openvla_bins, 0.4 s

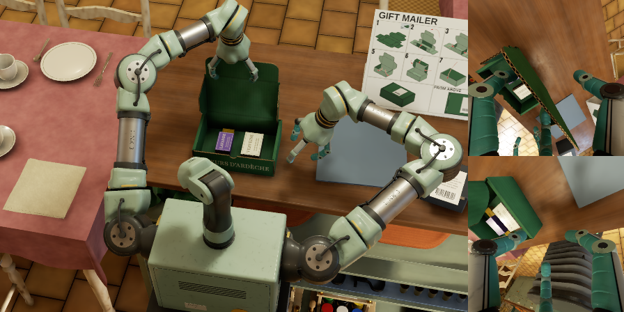R 181 -15 1806, -35 52 78, 30 85 -43, 71, tips 0 -43 146, 38 21 146, -38 22 146. L 5 -245 1836, 7 41 91, 16 -90 40, 100, tips 0 58 147, 50 -29 147, -50 -29 147. Base. Camera 1555, -3 -61 -79

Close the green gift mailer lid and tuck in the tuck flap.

106 118 155 128 128 128 76 128 140 128 117 122 128 139 122 128 137 148 150 128 128 128 179 128 128 128 128 128 128 128 128 128 128 128 128
